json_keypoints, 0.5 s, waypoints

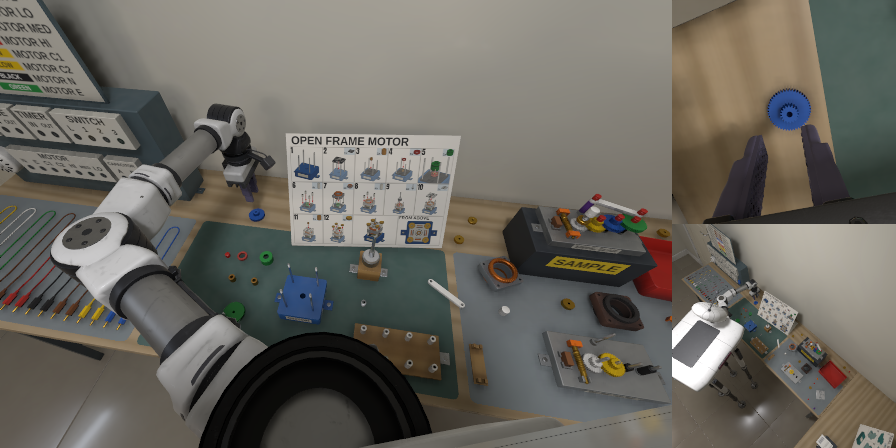R 828 141 94, -1 -1 -100, -95 30 1, 28. Base. Head -9 52. Camera 244 -11 665, 61 -9 -79, -15 -99 0
{"arm": {"points": [828.9, 141.9, 214.4, 850.2, 133.9, 94.2, 804.9, 148.0, 94.7]}, "base": [0.0, 0.0, 0.000], "head": [-0.150, 0.909]}

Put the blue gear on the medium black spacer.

{"arm": {"points": [823.1, 147.8, 142.8, 846.0, 139.6, 22.9, 800.7, 153.8, 22.7]}, "head": [-0.151, 0.909]}
